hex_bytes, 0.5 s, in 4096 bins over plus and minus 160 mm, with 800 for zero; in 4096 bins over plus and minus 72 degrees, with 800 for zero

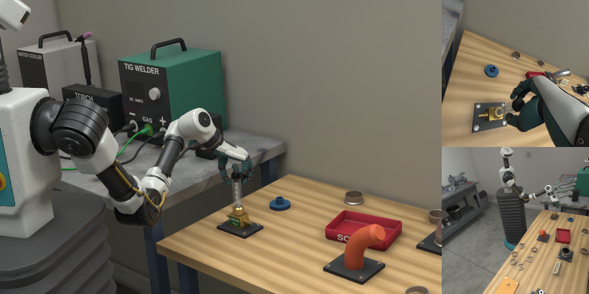R -16 761 1814, 0 100 0, 96 0 26, 29, tips 15 25 124, 24 69 125, 7 69 125, -10 40 64, -21 38 58. Base. Camera 916, -3 34 94, 100 8 0

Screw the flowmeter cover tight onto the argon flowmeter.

7F27E88038007FB1AEB1B8008008008008008008008008008017FF81E7FA80E80F800800800
